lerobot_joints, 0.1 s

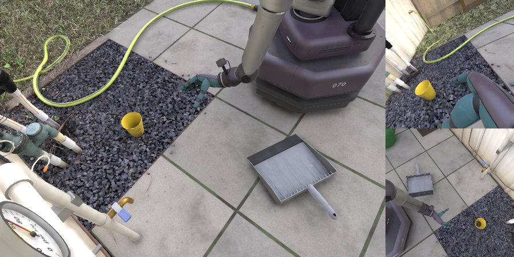R joints -46 57 -9 113 60 -51 70, 555 199 194, 77 40 -50, 40 -91 -11, 96, tips 15 -12 123, 21 106 124, 4 106 125, -13 107 122, -28 104 102. Torso joints 35. Camera 531 817 906, 3 -55 -84, -99 10 -10
{"j1.pos": -45.9, "j2.pos": 57.4, "j3.pos": -9.2, "j4.pos": 112.7, "j5.pos": 59.9, "j6.pos": -50.5, "j7.pos": 70.4, "grip.pos": 100, "thumb_x.pos": 14.9, "thumb_y.pos": -12.0, "thumb_z.pos": 123.1, "index_x.pos": 21.1, "index_y.pos": 105.7, "index_z.pos": 124.2, "middle_x.pos": 3.9, "middle_y.pos": 106.3, "middle_z.pos": 125.3, "ring_x.pos": -12.5, "ring_y.pos": 106.7, "ring_z.pos": 121.6, "little_x.pos": -28.2, "little_y.pos": 104.4, "little_z.pos": 102.2, "t1.pos": 34.8}

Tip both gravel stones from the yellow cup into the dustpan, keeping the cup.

{"j1.pos": -39.7, "j2.pos": 62.6, "j3.pos": -12.6, "j4.pos": 106.1, "j5.pos": 48.6, "j6.pos": -47.3, "j7.pos": 73.1, "grip.pos": 100, "thumb_x.pos": 14.9, "thumb_y.pos": -12.0, "thumb_z.pos": 123.1, "index_x.pos": 21.1, "index_y.pos": 105.6, "index_z.pos": 124.3, "middle_x.pos": 3.9, "middle_y.pos": 106.3, "middle_z.pos": 125.3, "ring_x.pos": -12.6, "ring_y.pos": 106.7, "ring_z.pos": 121.6, "little_x.pos": -28.2, "little_y.pos": 104.3, "little_z.pos": 102.2, "t1.pos": 35.1}
